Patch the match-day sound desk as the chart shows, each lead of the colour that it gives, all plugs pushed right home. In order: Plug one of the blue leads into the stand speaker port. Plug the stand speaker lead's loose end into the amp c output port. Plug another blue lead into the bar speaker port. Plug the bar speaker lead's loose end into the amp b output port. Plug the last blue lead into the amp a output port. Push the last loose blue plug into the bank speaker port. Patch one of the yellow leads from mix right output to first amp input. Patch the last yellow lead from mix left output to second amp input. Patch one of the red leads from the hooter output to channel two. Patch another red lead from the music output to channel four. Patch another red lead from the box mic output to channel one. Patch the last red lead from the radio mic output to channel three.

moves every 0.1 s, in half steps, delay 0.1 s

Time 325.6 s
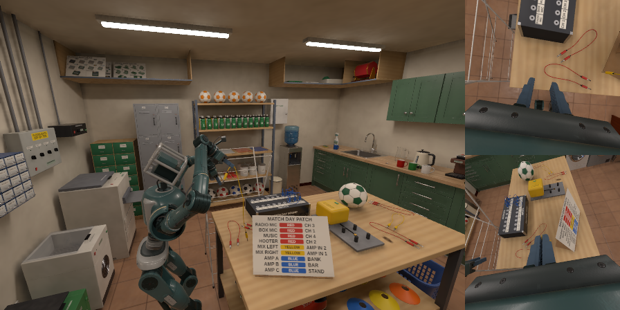C513 R500575500570566528537500407003e464589428 L476638593543590508518500402032e405607644

hold
hold
hold
hold
hold
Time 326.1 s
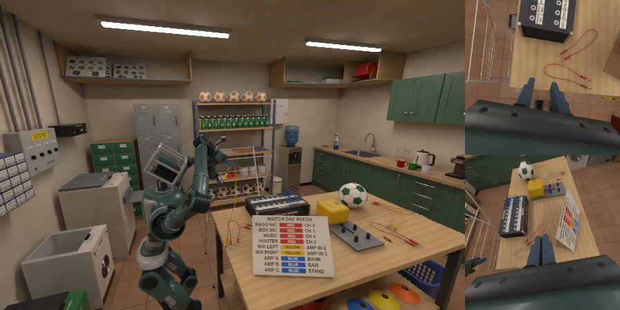C513 R500575500570566528537500407003e464589428 L476638593543590508518500402032e405607644

hold
hold
hold
hold
hold
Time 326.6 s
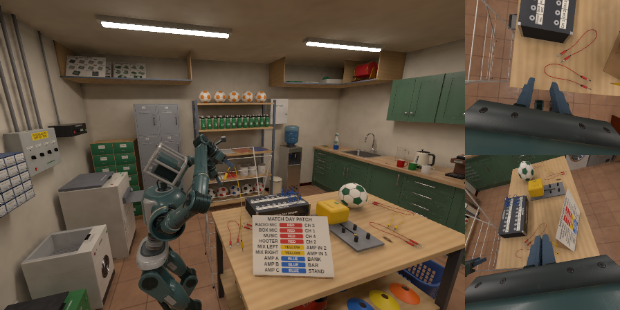C513 R500575500570566528537500407003e464589428 L476638593543590508518500402032e405607644

hold
hold
hold
hold
hold
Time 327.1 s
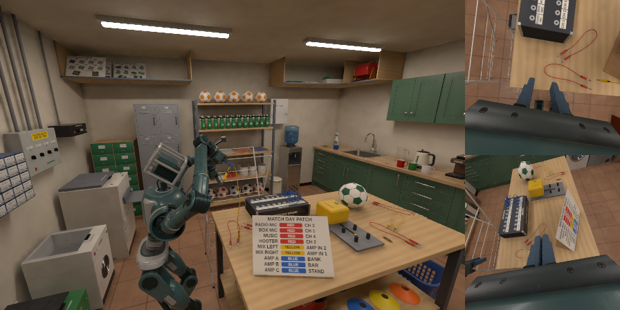C513 R500575500570566528537500407003e464589428 L476638593543590508518500402032e405607644

hold
hold
hold
hold
hold
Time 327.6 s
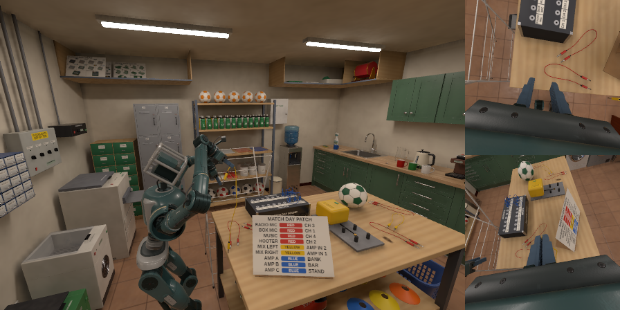C513 R500575500570566528537500407003e464589428 L476638593543590508518500402032e405607644

hold
hold
hold
hold
hold
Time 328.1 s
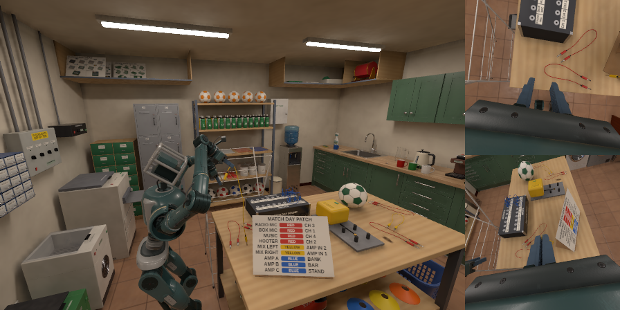C513 R500575500570566528537500407003e464589428 L476638593543590508518500402032e405607644

hold
hold
hold
hold
hold
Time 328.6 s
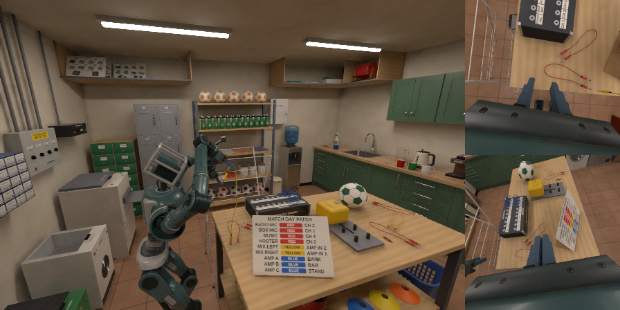C513 R500575500570566528537500407003e464589428 L476638593543590508518500402032e405607644

hold
hold
hold
hold
hold
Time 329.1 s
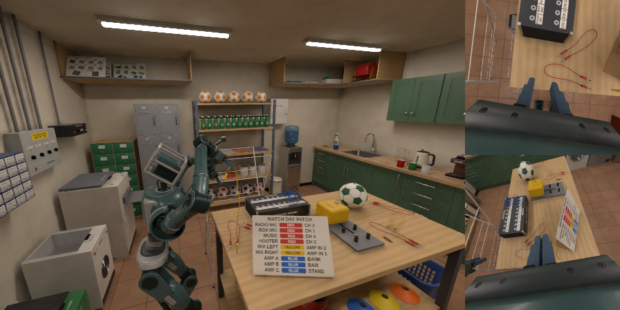C513 R500575500570566528537500407003e464589428 L476638593543590508518500402032e405607644

hold
hold
hold
hold
hold
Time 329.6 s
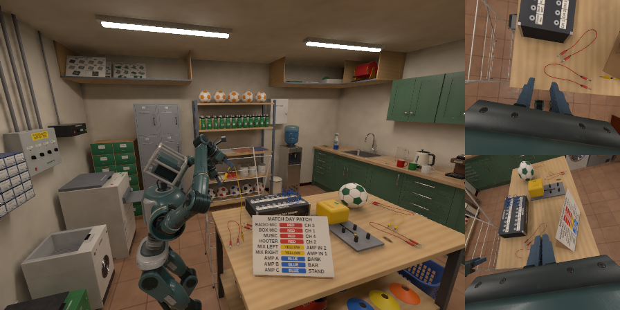C513 R500575500570566528537500407003e464589428 L476638593543590508518500402032e405607644

hold
hold
hold
hold
hold
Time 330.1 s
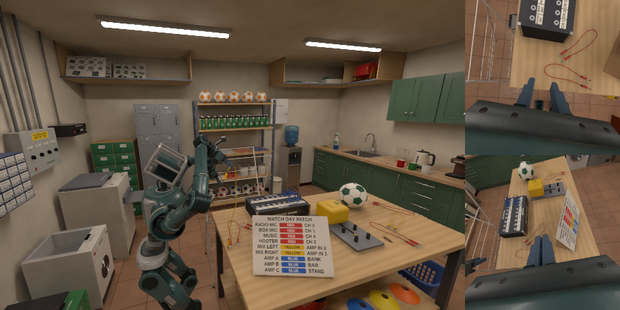C513 R500575500570566528537500407003e464589428 L476638593543590508518500402032e405607644

hold
hold
hold
hold
hold
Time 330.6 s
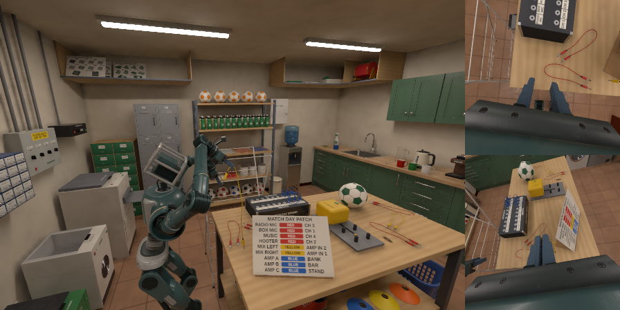C513 R500575500570566528537500407003e464589428 L476638593543590508518500402032e405607644

hold
hold
hold
hold
hold
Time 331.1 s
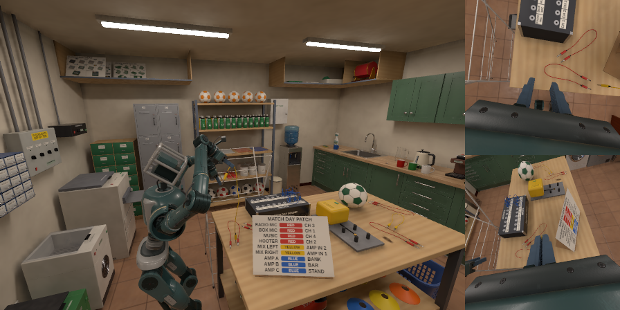C513 R500575500570566528537500407003e464589428 L476638593543590508518500402032e405607644

hold
hold
hold
hold
hold
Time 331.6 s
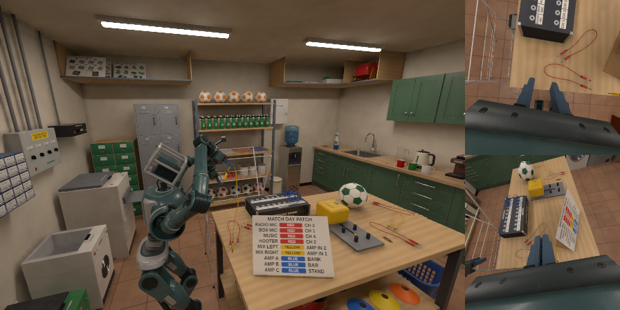C513 R500575500570566528537500407003e464589428 L476638593543590508518500402032e405607644

hold
hold
hold
hold
hold
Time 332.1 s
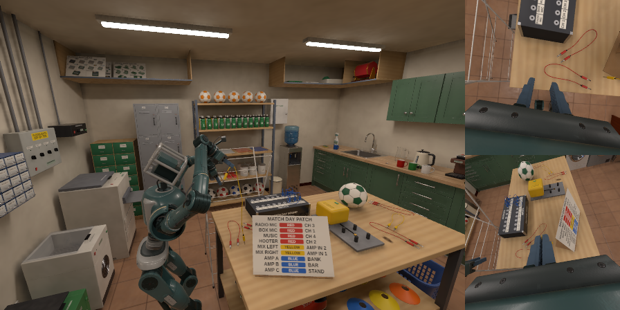C513 R500575500570566528537500407003e464589428 L476638593543590508518500402032e405607644

hold
hold
hold
hold
hold
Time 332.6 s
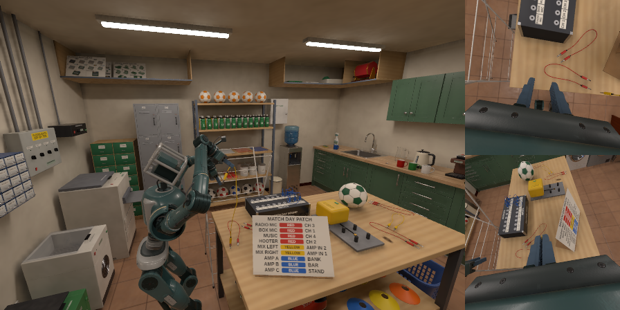C513 R500575500570566528537500407003e464589428 L476638593543590508518500402032e405607644

hold
hold
hold
hold
hold
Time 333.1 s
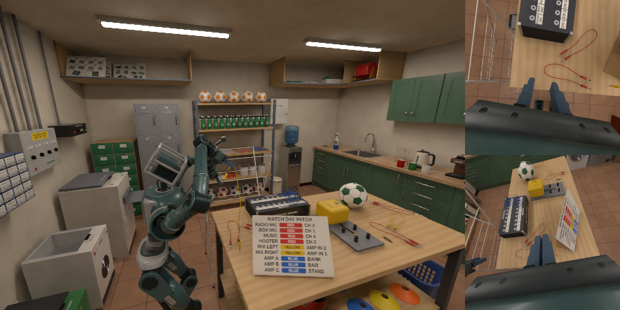C513 R500575500570566528537500407003e464589428 L476638593543590508518500402032e405607644

hold
hold
hold
hold
hold
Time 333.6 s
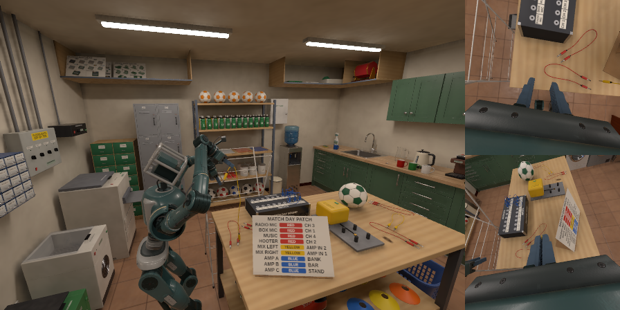C513 R500575500570566528537500407003e464589428 L476638593543590508518500402032e405607644

hold
hold
hold
hold
hold
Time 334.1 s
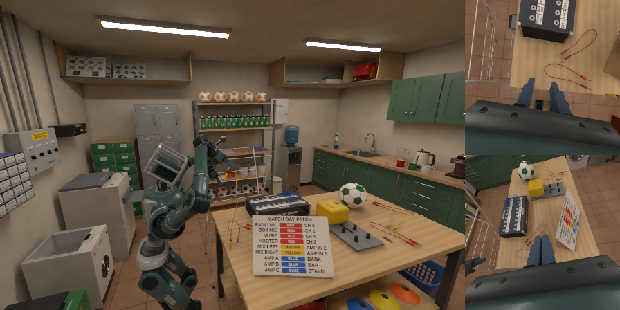C513 R500575500570566528537500407003e464589428 L476638593543590508518500402032e405607644

hold
hold
hold
hold
hold
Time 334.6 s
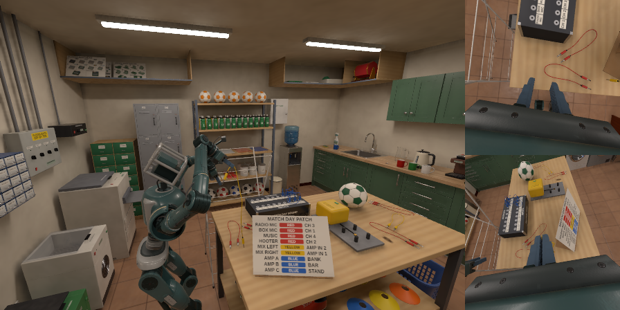C513 R500575500570566528537500407003e464589428 L476638593543590508518500402032e405607644

hold
hold
hold
hold
hold
